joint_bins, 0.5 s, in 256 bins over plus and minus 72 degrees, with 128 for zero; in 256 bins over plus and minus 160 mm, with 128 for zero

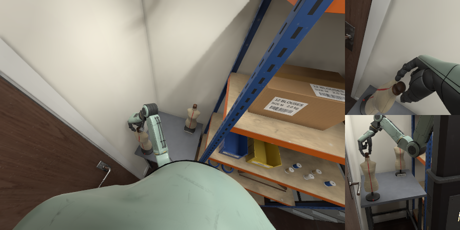R joints -39 15 111 28 -100 -40, 405 400 384, 0 0 -100, -1 100 0, 11, tips 1 35 149, 39 76 151, 8 53 84, -13 51 75. Torso joints 832. Base. Head 21 52. Camera 100 27 1085, 57 22 -79, 36 -93 0

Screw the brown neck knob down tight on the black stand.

128 128 128 128 128 128 0 138 134 128 121 121 126 128 128 128 128 128 128 128 128 128 128 128 128
